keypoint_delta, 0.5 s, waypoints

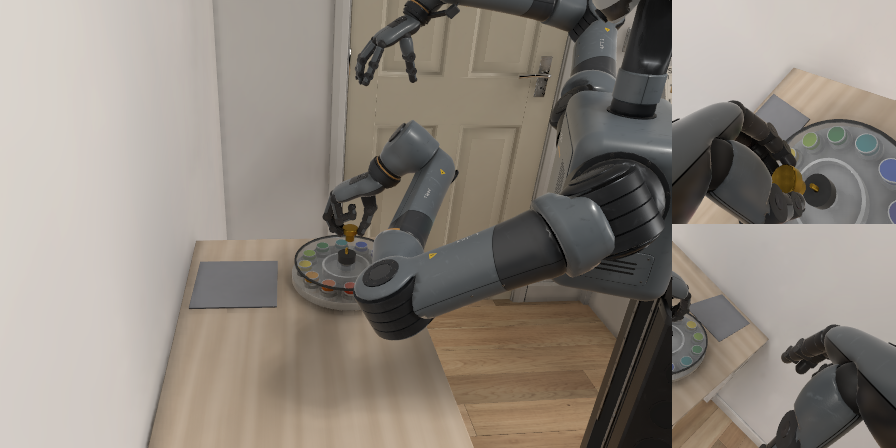R 130 298 1280, -1 100 0, -95 -1 -30, 96, tips 17 -13 122, 29 106 123, 6 107 125, -18 107 121. L 48 535 999, 0 100 1, 98 0 -19, 23, tips 17 -26 123, 25 -65 125, 6 -65 124, -14 -42 56. Base. Camera 666, 2 47 88, 100 -4 0

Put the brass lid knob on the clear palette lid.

R500500500500500500500500500 L500514509484500509513500486t503477493i499513496m500511496r500500500 B500500500
